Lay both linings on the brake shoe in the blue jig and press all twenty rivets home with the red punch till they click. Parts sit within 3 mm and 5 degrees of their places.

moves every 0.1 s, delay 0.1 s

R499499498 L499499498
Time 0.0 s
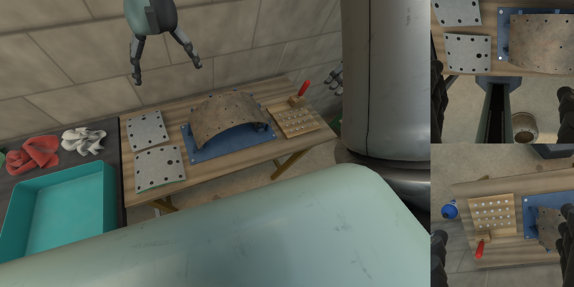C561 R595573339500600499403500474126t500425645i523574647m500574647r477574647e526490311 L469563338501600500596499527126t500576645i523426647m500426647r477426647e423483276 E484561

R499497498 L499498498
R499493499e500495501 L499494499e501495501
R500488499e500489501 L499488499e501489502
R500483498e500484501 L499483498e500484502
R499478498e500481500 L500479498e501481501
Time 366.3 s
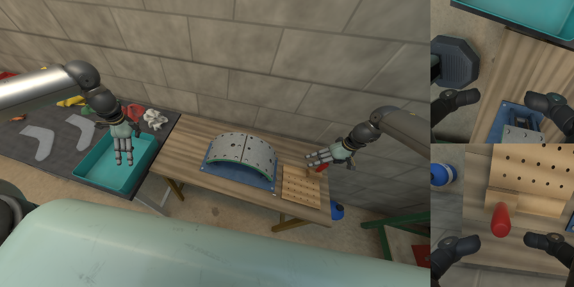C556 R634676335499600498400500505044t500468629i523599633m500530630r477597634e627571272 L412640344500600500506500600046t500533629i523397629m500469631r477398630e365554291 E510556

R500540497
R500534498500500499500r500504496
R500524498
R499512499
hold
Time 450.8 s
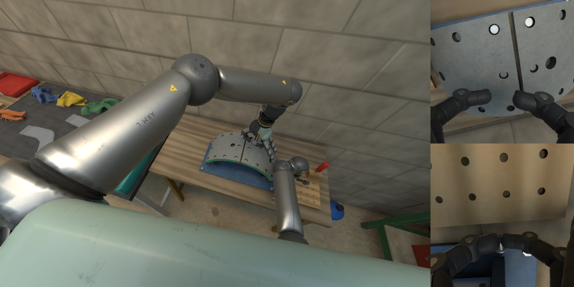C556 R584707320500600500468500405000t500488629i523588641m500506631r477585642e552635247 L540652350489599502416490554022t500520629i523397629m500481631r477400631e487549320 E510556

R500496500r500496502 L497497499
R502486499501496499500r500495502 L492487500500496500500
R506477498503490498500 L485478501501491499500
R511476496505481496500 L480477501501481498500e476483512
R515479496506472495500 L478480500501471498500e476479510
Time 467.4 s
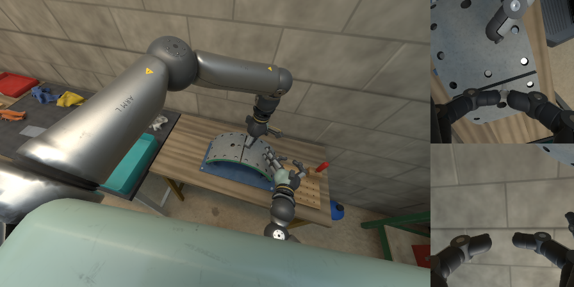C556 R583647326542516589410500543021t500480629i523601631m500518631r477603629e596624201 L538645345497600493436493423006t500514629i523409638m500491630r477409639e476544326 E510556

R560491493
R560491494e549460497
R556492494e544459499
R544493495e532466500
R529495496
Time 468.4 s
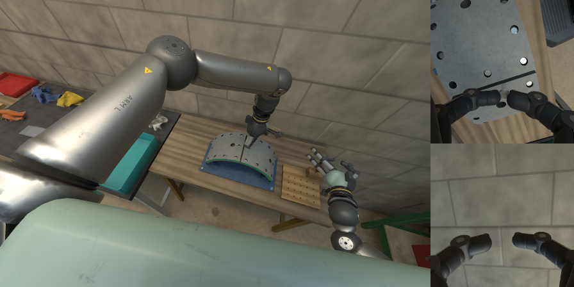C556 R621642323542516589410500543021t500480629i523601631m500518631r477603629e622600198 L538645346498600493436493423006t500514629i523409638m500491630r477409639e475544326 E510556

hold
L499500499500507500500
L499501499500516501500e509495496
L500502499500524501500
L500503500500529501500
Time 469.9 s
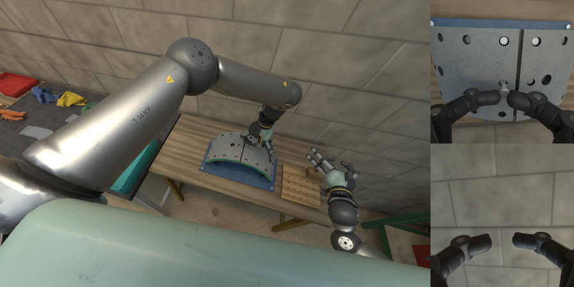C556 R620642323543516589410500543021t500480629i523601631m500518631r477603629e622600198 L539650346488599501411489544006t500514629i523411639m500491631r477407637e486543320 E510556

L499500499500509500500i500504502r500501500
Lt500498499i500501501m500504498
Li500498499m500503498
Li500497498r500502501
Li500497498
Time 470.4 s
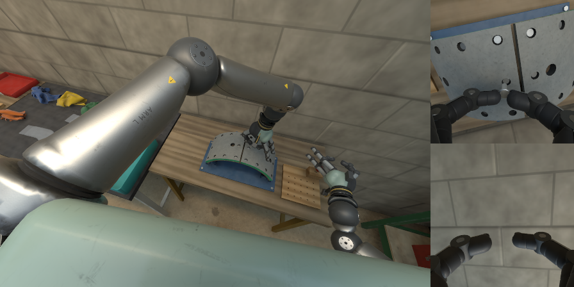C556 R620642323543516589410500543021t500480629i523601631m500518631r477603629e622600198 L540650346488599502416489554006t500514629i523413641m500491631r477409638e486543320 E510556

hold
L497499499
L495499499 B500499498
L493499500500499500500i500499499r500499500 B501498497
L491499500 B501497495
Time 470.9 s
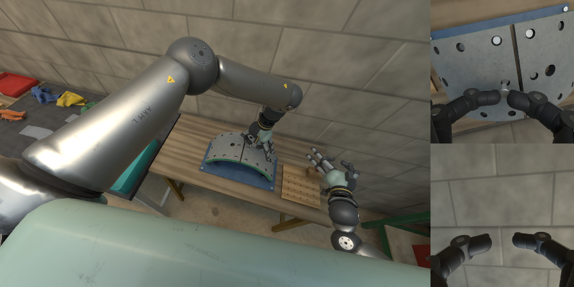C556 R621642323543516589410500543021t500480629i523601631m500518631r477603629e622600198 L539650346488599502416489554006t500514629i523410639m500491631r477410639e485542321 E510556

L488499501500498500500 B501495493
L485499501r500499499 B501494491
L483499501500498500500 B502493490
L481500501500497500500 B503493489
L478500501500497500500r500501500 B503492487
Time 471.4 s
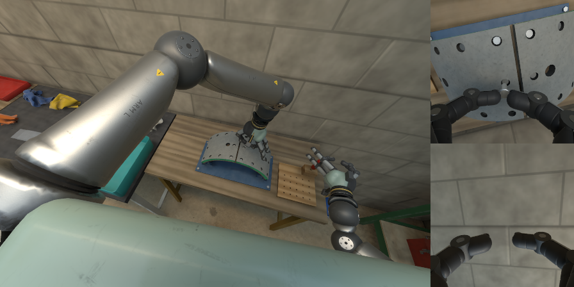C556 R621642323543516589410500543021t500480629i523601631m500518631r477603629e622600198 L532650347488599502414489551006t500514629i523409638m500491631r477409638e479541325 E510556

L475499501500497500500 B503491485
L474499501500497500500 B503489484
L472499501500497500500 B503489483
L471499500500496500500 B503488481
L468499500500496500500 B503487480
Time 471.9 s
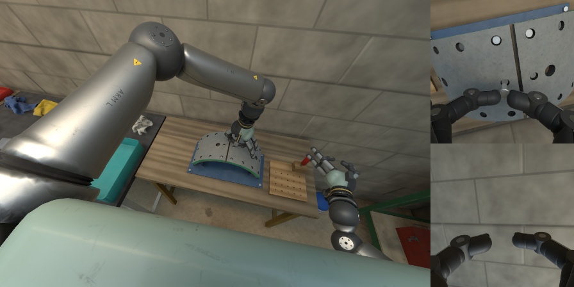C556 R621642323543516589410500543021t500480629i523601631m500518631r477603629e622600197 L518650348488599501412489545006t500514629i523409638m500491631r477410638e466539330 E510556

L466499500500496500500 B503487480
L465499500499496500500 B504486479
L464500499499496500500 B504486478
R499499499 L463500499500495500500 B504485477
L463500497500495500500 B504485476
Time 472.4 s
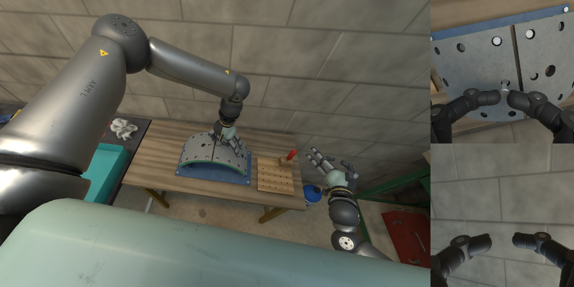C556 R621642323542516589410500543021t500480629i523601631m500518631r477603629e623600197 L500650349488599500408489538006t500514629i523409638m500491631r477410638e449538333 E510556

L462499496500495501500e469496501 B505484476
L462499496500495501500e470495499 B505485476
L462499496500495500500e468495497 B504485476
L461500495500495500500 B504484475
L461499494500495500500 B504484475
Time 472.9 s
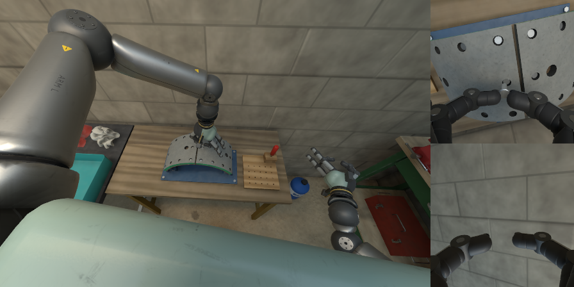C556 R621642322542516589410500543021t500480629i523601631m500518631r477603629e623600197 L480650347488599499405489529006t500514629i523409638m500491631r477410638e430536333 E510556

L463499493500496500500 B504484476
L463499493500496500500 B504485477
L463500493500495500500 B504485477
L464500492499495500500e470497490 B504485477
L465500492499496500500 B504485477
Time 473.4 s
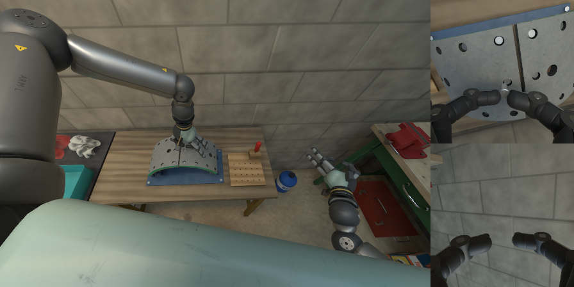C556 R621642322542516589410500543021t500480629i523601631m500518631r477603629e623600197 L461650344488599498403489521006t500514629i523409638m500491631r477410638e412535328 E510556

L468499492500496500500 B504487479
L469500491500496500500 B504487480
L470500491500496500500 B504488481
L472499492500496500500 B503488482
L474499492500496500500 B503489483
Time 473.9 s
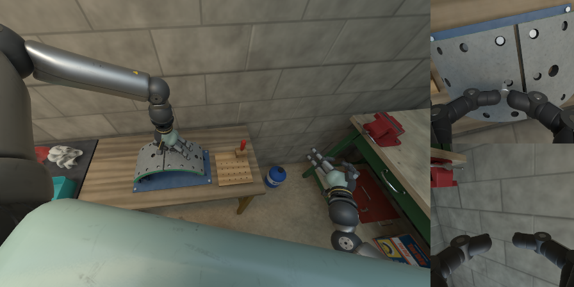C556 R621642323542516589410500543021t500480629i523601631m500518631r477603629e623600197 L444651340489599497402489514006t500514629i523409638m500491631r477410638e396536321 E510556

L477500491500497500500e482499488 B503490484
L480500492500498500500 B503491486
L481499493500498500500 B502492487
L483499494500498500500 B502493489
L485500494500498500500 B502494490
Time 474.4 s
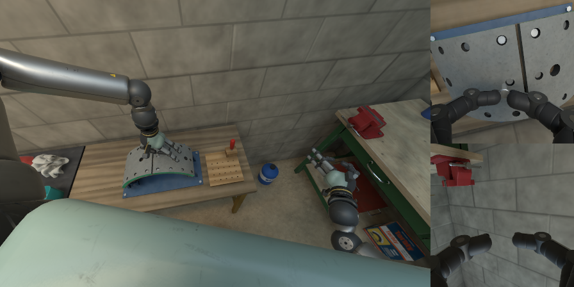C556 R621642323542516589410500543021t500480629i523601631m500518631r477603629e622600198 L433651336489599496401489509006t500514629i523409638m500491631r477410638e386536314 E510556

L487500494500498500500 B501495492
L490500496 B501496494
L493499497 B501497496
L496499498500499500500 B501498497
hold
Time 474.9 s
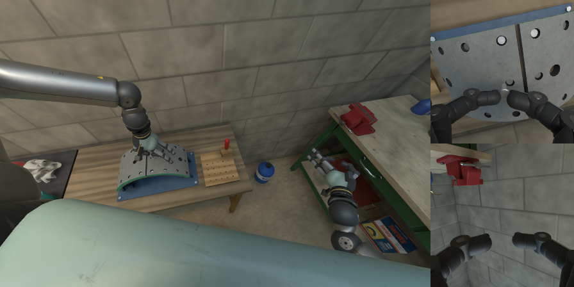C556 R621642323543516589410500543021t500480629i523601631m500518631r477603629e622600198 L427651335489599496401489506006t500514629i523409638m500491631r477410638e382537311 E510556

hold
hold
hold
L495502511e499508501
L491505525e500517503
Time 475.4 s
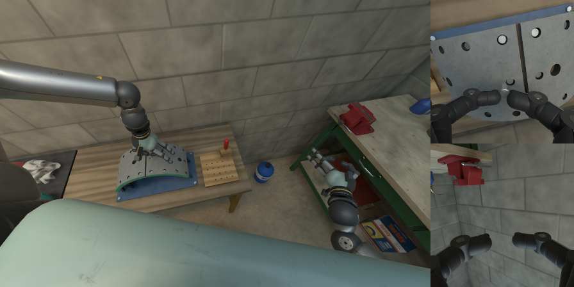C556 R621642323543516589410501543021t500480629i523601631m500518631r477603629e622600198 L427651335489599496401489506006t500514629i523409638m500491631r477410638e382538311 E510556

L486509536e502517505
L483511542501500500500
L486511533e509510509
L492510518e506513506
L497506506e503510503
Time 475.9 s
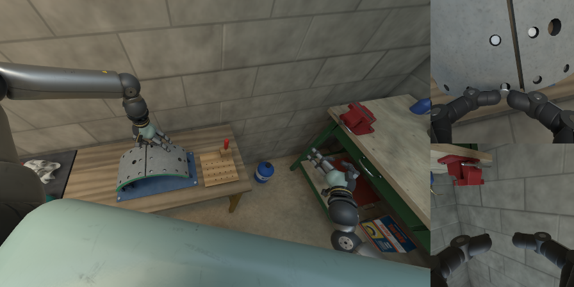C556 R621642322543516589410501543021t500480629i523601631m500518631r477603629e622601198 L420657353489599496401489506006t500514629i523409638m500491631r477410638e384546313 E510556

L499501500e501503501
Le500500500
hold
hold
hold
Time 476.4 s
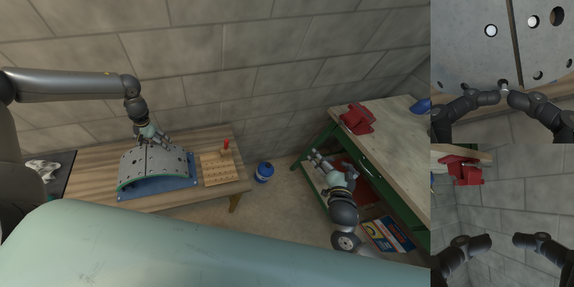C556 R621642323543516589410500543021t500480629i523601631m500518631r477603629e622600198 L420658354489599496401489506006t500514629i523409638m500491631r477410638e384546314 E510556

hold
hold
L501499499
hold
hold
hold
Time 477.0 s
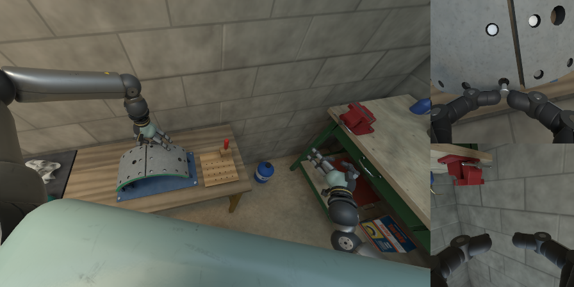C556 R621642323543516589410501543021t500480629i523601631m500518631r477603629e622600198 L420658355489599496401489506006t500514629i523409638m500491631r477410638e384546314 E510556

L499501499
L499503500
L499505500
L500505500
L500505500
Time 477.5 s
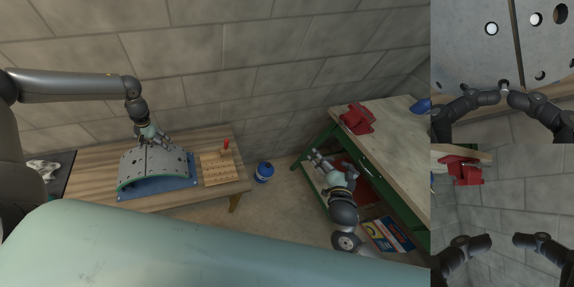C556 R621642323543516589410501543021t500480629i523601631m500518631r477603629e622600198 L420660355489599496401489506006t500514629i523409638m500491631r477410638e385547314 E510556

L499505500
L499504499
L499504499
L499504499
L499505499
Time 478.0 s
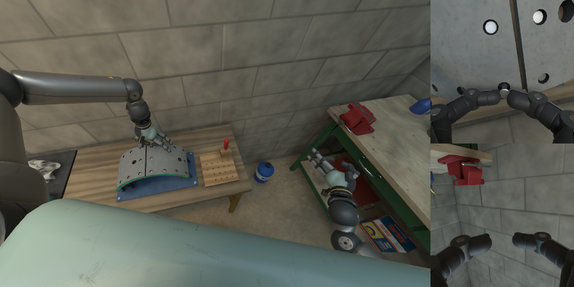C556 R621642323543516589410501543021t500480629i523601631m500518631r477603629e622600198 L419663355489599496401489506006t500514629i523409638m500491631r477410638e385549315 E510556

L500505499
L500504498
L499504498
L499505499
L500499499
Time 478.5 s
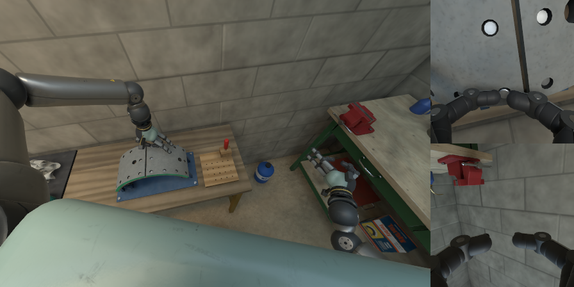C556 R621642323543516589410501543021t500480629i523601631m500518631r477603629e622600198 L419665355488599496401489506006t500514628i523409638m500491630r477410638e386550315 E510556

hold
Li500502501m500504498r500501501
hold
hold
hold
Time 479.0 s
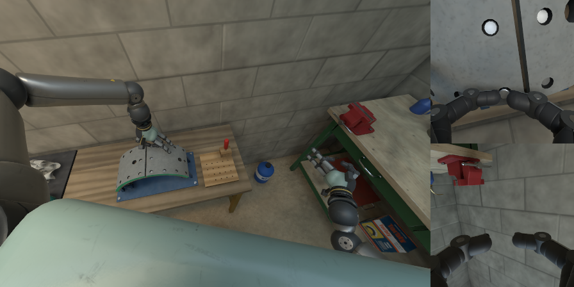C556 R621642323543516589410501543021t500480629i523601631m500518631r477603629e622600198 L419665355489599496401489506006t500514629i523411639m500491630r477411639e386550315 E510556

L500500499r500501501
L499501499t500499500m500502499
Lt500501500m500499500r500500499
Lr500500499
Lm500499500r500499499
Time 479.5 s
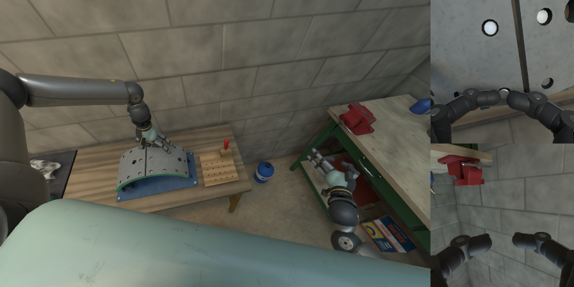C556 R621642323543516589410501543021t500480629i523601631m500518631r477603629e622600198 L419665355489599496401489506006t500514628i523411639m500490630r477412639e386550315 E510556

Lt500502500m500498500
Lt500504500m500497500
L500500499t500508501i500497498m500491501r500498499
L500497499t500512501i500492495m500487500r500493496
L501493499t500516501i500491494m500483500r500492494
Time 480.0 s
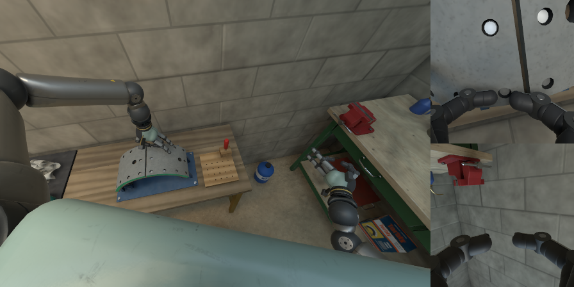C556 R621642323543516589410501543021t500480629i523601631m500518631r477603629e622600198 L419665355488599496401489506019t500520628i523408637m500483630r477407637e386550315 E510556

L508486501t500515500i500491494m500487500r500492494
L518481502t500510501i500493495m500491500r500496496
L538488505500500499500t500504501
L555499508501500498500t500500501i500498498
L563505510501500498500t500499500e542505527
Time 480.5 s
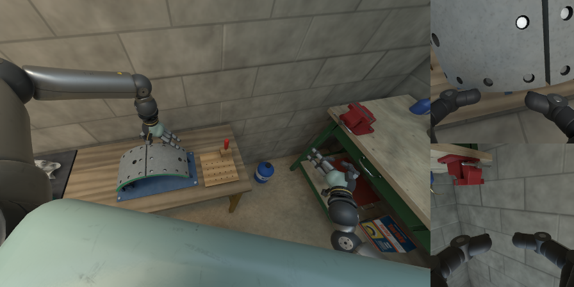C556 R621642323543516589410501543021t500480629i523601631m500518631r477603629e623600199 L435660358490599497401490505046t500533629i523399631m500469630r477403634e394549321 E510556

L564506511501500498500i500497498e547506526
L565505510501500498500e550507524
L564505509501500497500i500498498e550508519
L563505509501500497500
L562505510501500497500
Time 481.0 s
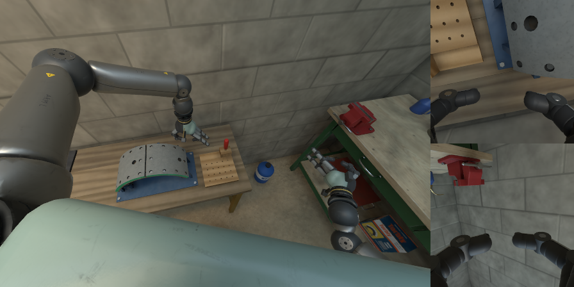C556 R621642322543516589410500543021t500480629i523601631m500518631r477603629e622600198 L470663363494600498400494505046t500532629i523397629m500469630r477404634e420553332 E510556

L562505510
L563505510501501497500
L564505510502501497500
L558505509502500498500m500501500
L547504507501500498500
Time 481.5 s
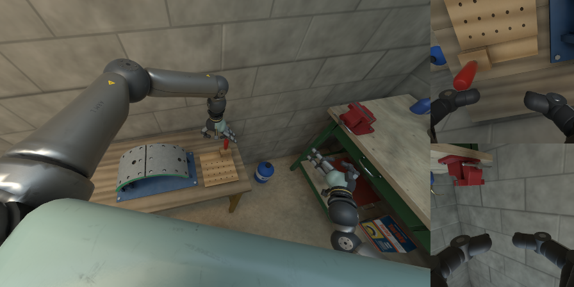C556 R621642322543516589410500543021t500480629i523601631m500518631r477603629e622600198 L504667369498600499400498506046t500532629i523397629m500469630r477404634e451560333 E510556

L531503505501500498500e536505493
L514501502
hold
hold
hold
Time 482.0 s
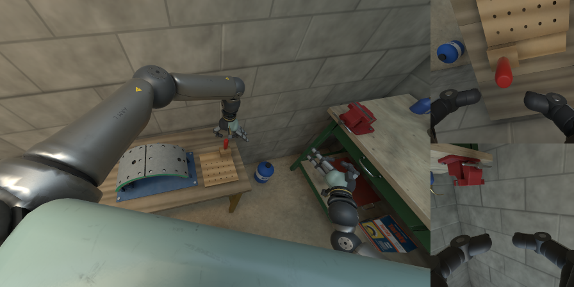C556 R621642322543516589410500543021t500480629i523601631m500518631r477603629e622600198 L513668371500600500400500505045t500532629i523397629m500470630r477404634e460561331 E510556

hold
hold
hold
L498499499
hold
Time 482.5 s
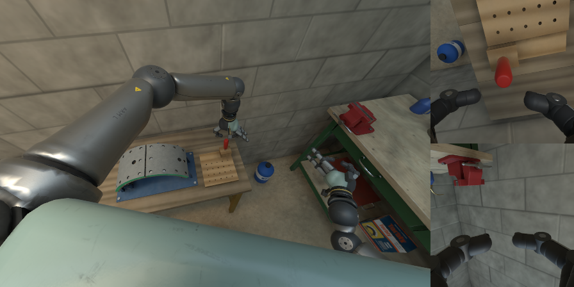C556 R621642322543516589410500543021t500480629i523601631m500518631r477603629e621600198 L513668371500600500400500505045t500532629i523397629m500470630r477404634e460561331 E510556

hold
hold
hold
L499508500
L499517500
L499524500
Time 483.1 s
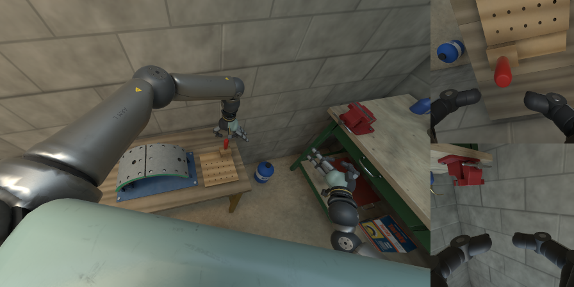C556 R621642322543516589410500543021t500480629i523601631m500518631r477603629e622600198 L512670371500600500400500505045t500532629i523397629m500470630r477404634e461564331 E510556

L499529500
L499537499
L500540499
L499534499500500500500
L499523499
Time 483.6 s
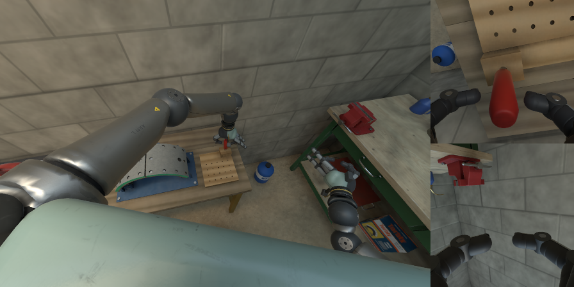C556 R621642322543516589410500543021t500480629i523601631m500518631r477603629e622600198 L512689371499600499400499505045t500532629i523397629m500470630r477404634e471578323 E510556

L499512499
hold
L498499499
hold
hold
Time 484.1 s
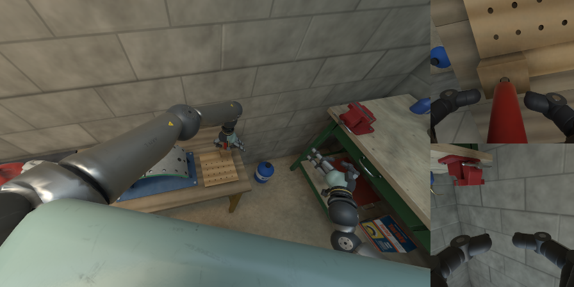C556 R621642322543516589410500543021t500480629i523601631m500518631r477603629e622600198 L512694371499600499400499505045t500532629i523397629m500470630r477404634e475582321 E510556

hold
hold
L498498498
L497498498
L497498498
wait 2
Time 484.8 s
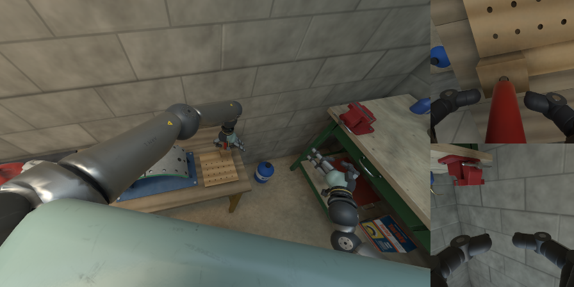C556 R621642322543516589410500543021t500480629i523601631m500518631r477603629e622600198 L512694371499600499400499505045t500532629i523397629m500470630r477404635e474581321 E510556

L499503497500500499500t500495500m500503500r500494495
L499507496t500493500m500505500
L498508497
L498507498m500505500r500497497
Lt500497500m500505500
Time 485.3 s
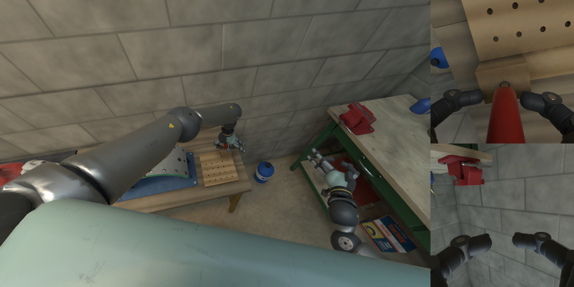C556 R621642322543516589410500543021t500480629i523601631m500518631r477603629e622600198 L512697371500600499400500505035t500527629i523397629m500474630r477398630e476584319 E510556

L499500498
Lt500498500m500504500
L498500498t500497500m500504501
Lt500497500m500504501
Lt500496500m500505500
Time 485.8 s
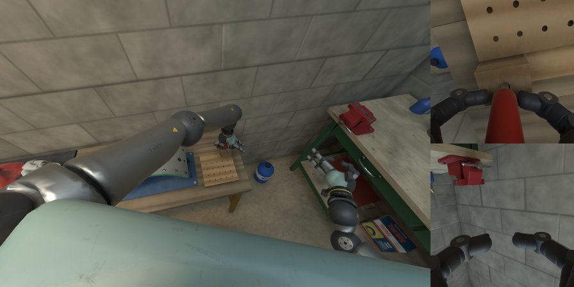C556 R621642323543516589410500543021t500480629i523601631m500518631r477603629e621601198 L512698371500600499400500505026t500524629i523397629m500480631r477400632e477585318 E510556

Lt500501500m500505500
Lm500505500
Lt500499499i500501501m500502499
Lt500496498i500504504m500504497r500499499
Lt500493497i500506505m500507495r500503503
Lt500494497i500506505r500506505
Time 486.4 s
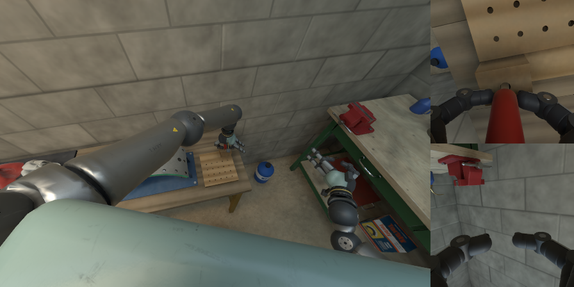C556 R621642323543516589410500543021t500480629i523601631m500518631r477603629e621601198 L512698371500600499400500505021t500523629i523399631m500484631r477401632e477585318 E510556

Lt500494497i500506505m500508496r500507505
Lt500494498i500506505r500506505
L498498497i500507505r500505503
L497490497r500505503
L497479498r500505503
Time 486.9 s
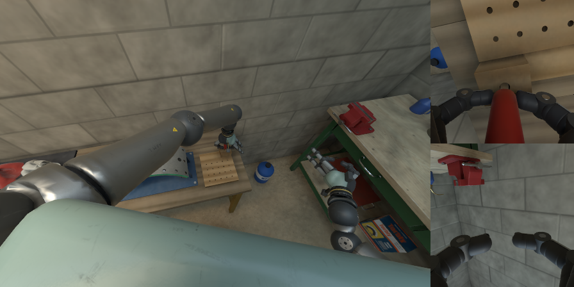C556 R621642323543516589410500543021t500480629i523601631m500518631r477603629e621600198 L512697370500600499400500505020t500522629i523409639m500484630r477410639e474583320 E510556

L497467498i500504502r500506503
L492460496499500501500i500504503r500505503
L474463489499500503500i500505503r500505502e459468519
L455469482499500504500m500509496r500504502e446470519
L445472478498500504500i500500499e440474513
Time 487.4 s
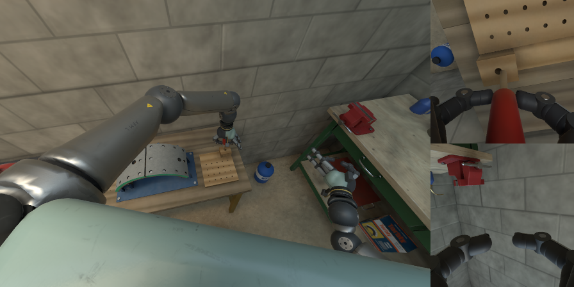C556 R621642322543516589410500543021t500480629i523601631m500518631r477603629e621600198 L505680368497600499400497505020t500522629i523415642m500484631r477418643e452567332 E510556

L444472478498500503500i500500499r500504502e442477507
L444473478499500503500i500502501r500503501e444478502
L445473478499500503500i500505503e446479497
L444473477498500503500e449480494
L445473478498500503500e449480488
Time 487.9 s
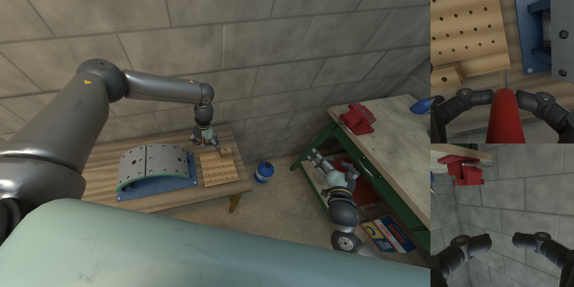C556 R621642322543516589410500543021t500480629i523601631m500518631r477603629e622600198 L476665357492600498400492506020t500522629i523419644m500484631r477422645e421555332 E510556

L445474478499500503500e451481486
L444475478499500503500e454480482
L443475479498500503500e459474480
L444476479498500503500e459477476
L445479478499500504500e459485473
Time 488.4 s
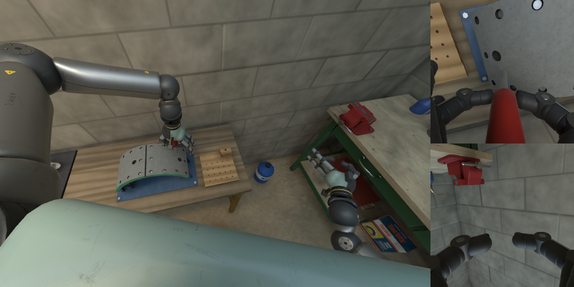C556 R621642322543516589410501543021t500480629i523601631m500518631r477603629e622601198 L446651346487599497401487506020t500522629i523421645m500484631r477422645e395543321 E510556

L448484479499499504500e464492473
L461493485499499503500
L475503491499500503500
L489504496
hold
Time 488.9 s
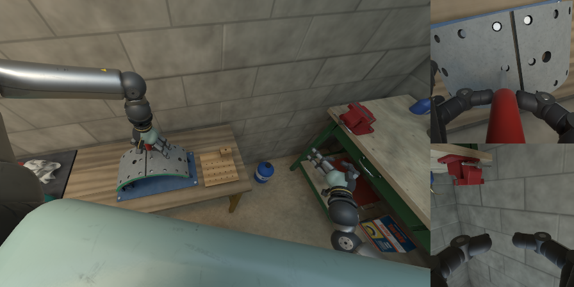C556 R621642323543516589410501543021t500480629i523601631m500518631r477603629e623600199 L426647339482598496402482506020t500522629i523421645m500484631r477422645e383542312 E510556

hold
hold
hold
hold
L500500499
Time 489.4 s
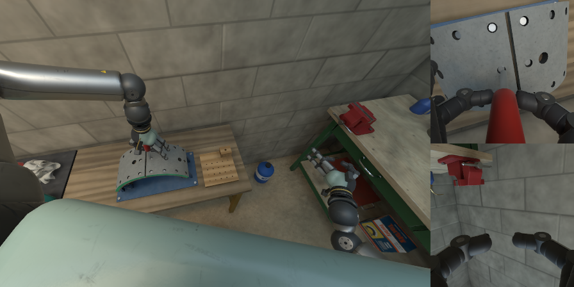C556 R621642323543516589410500543021t500480629i523601631m500518631r477603629e622600198 L425647339481598496402482506020t500522629i523421645m500484631r477422645e383542312 E510556

L501500500
hold
hold
hold
L500505499
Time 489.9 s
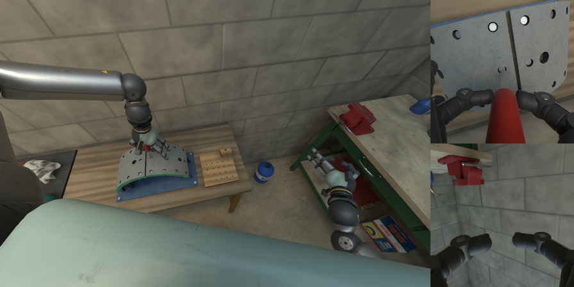C556 R621642323543516589410501543021t500480629i523601631m500518631r477603629e622600198 L426647339481598496402482506020t500522629i523421645m500484631r477422645e383542312 E510556

L499511499
L499513499500500501500
L498512499
L498513498
L497517497
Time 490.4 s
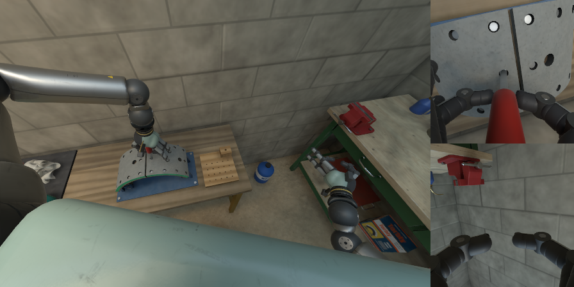C556 R621642323543516589410500543021t500480629i523601631m500518631r477603629e622600199 L425652339480598496402481506019t500522629i523421645m500485630r477422645e384544314 E510556

L496517497
L494515497
L494507499499500499500
L495497499
L498491499
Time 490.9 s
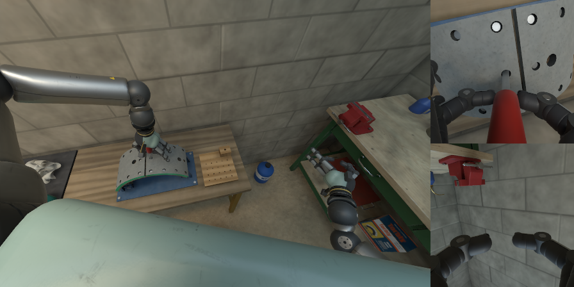C556 R621643323543516589410500543021t500480629i523601631m500518631r477603629e621601199 L425652340480598496402480506019t500523629i523421645m500486630r477422645e383544314 E510556

L500486500
L500486506
L498491516e506492504
L495495526
L494496533
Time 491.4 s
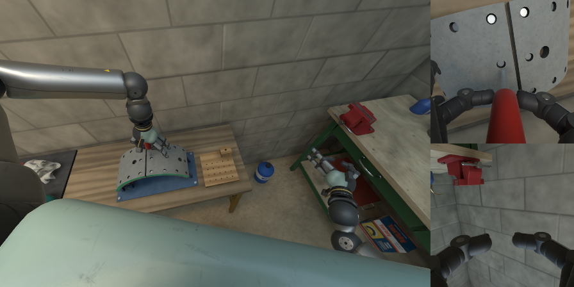C556 R621642323543516589410500543021t500480629i523601631m500518631r477603629e622600199 L425647344481598496402481506020t500522630i523421645m500485631r477422645e386541315 E510556

L493498528
L495500518
L497499508
hold
L500498498501500500500
